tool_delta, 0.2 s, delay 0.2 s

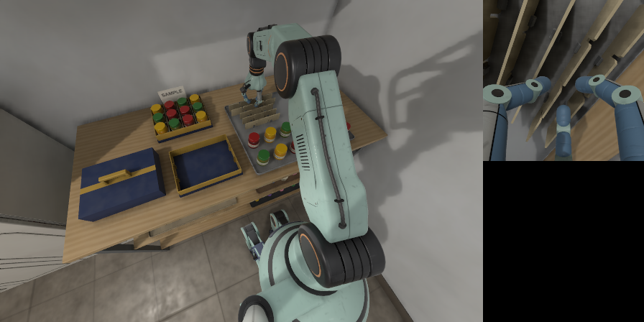R 62 555 642, 1 100 -1, -37 1 93, 35, tips 0 -25 146, 21 12 147, -23 13 147. Base. Camera 1433, 0 88 48, 100 0 0

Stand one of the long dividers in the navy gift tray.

R500500511500500500485t500508500i492495500m506496500
